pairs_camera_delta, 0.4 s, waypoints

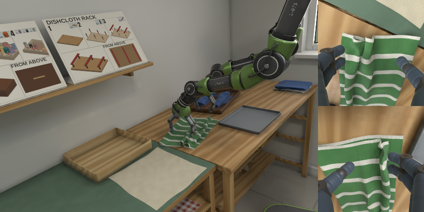R 266 16 1455, 7 92 38, 88 12 -46, 56, tips 0 -37 145, 12 36 146, -12 36 146. L 112 123 1223, 7 93 37, -90 -11 43, 88, tips 0 53 146, 12 -52 147, -12 -52 147. Base. Camera 635, -12 -93 -35

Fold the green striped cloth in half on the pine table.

R: position x=-100 y=-37 z=+27 rotation rx=+4.1 ry=-3.1 rz=+6.8 grip=+1 thumb thumb_x=+0 thumb_y=+0 thumb_z=+0 index index_x=+0 index_y=+1 index_z=+0 middle middle_x=+0 middle_y=+1 middle_z=+0 | L: position x=-69 y=-41 z=+30 rotation rx=+3.8 ry=-3.8 rz=+7.0 grip=+2 thumb thumb_x=+0 thumb_y=+1 thumb_z=+0 index index_x=+0 index_y=-1 index_z=+0 middle middle_x=+0 middle_y=-1 middle_z=+0 | base forward=+0 left=+0 turn_left=+0.0
